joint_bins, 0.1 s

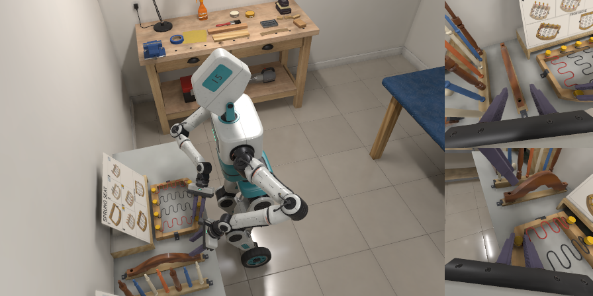R joints 60 -2 -99 107 -155 66 56, 308 228 58, 32 59 -74, 88 -48 0, 24. L joints 64 118 -94 136 -120 24 26, 352 418 121, 63 -11 -77, -17 -99 1, 60. Torso joints 344. Base. Camera 282 1167 1568, -10 -67 -74, -98 20 -6

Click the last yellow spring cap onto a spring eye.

128 128 128 128 128 128 128 77 128 128 128 128 128 128 128 120 128 128 128 128
